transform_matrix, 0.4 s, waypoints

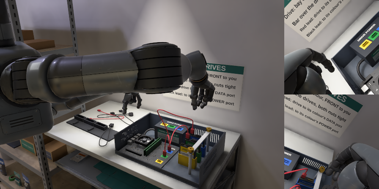R 659 -193 278, -4 13 -99, 99 17 -2, 19, tips 17 29 123, 25 65 125, 6 64 125, -13 40 67. L 547 142 180, -2 5 -100, -97 -23 1, 45, tips 17 -4 125, 27 -87 123, 6 -44 75, -13 -40 67. Base. Camera 9 -790 636, 51 79 -34, 83 -55 -3
right matrix: -0.165 0.985 -0.040 0.659 0.977 0.169 0.131 -0.193 0.135 -0.017 -0.991 0.278; gripper: 0.019; thumb: 0.017 0.029 0.123; index: 0.025 0.065 0.125; middle: 0.006 0.064 0.125; ring: -0.013 0.040 0.067
left matrix: 0.230 -0.973 -0.020 0.547 -0.972 -0.231 0.049 0.142 -0.053 0.008 -0.999 0.180; gripper: 0.045; thumb: 0.017 -0.004 0.125; index: 0.027 -0.087 0.123; middle: 0.006 -0.044 0.075; ring: -0.013 -0.040 0.067
base: 0.000 0.000 0.000

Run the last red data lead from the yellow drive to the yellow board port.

right matrix: -0.165 0.986 -0.039 0.659 0.977 0.169 0.131 -0.194 0.135 -0.017 -0.991 0.278; thumb: 0.017 0.029 0.124; index: 0.025 0.065 0.124; ring: -0.013 0.040 0.066
left matrix: 0.104 -0.995 -0.008 0.580 -0.994 -0.104 0.031 0.235 -0.032 0.005 -0.999 0.164; gripper: 0.025; thumb: 0.017 -0.016 0.108; index: 0.026 -0.068 0.109; middle: 0.006 -0.044 0.076
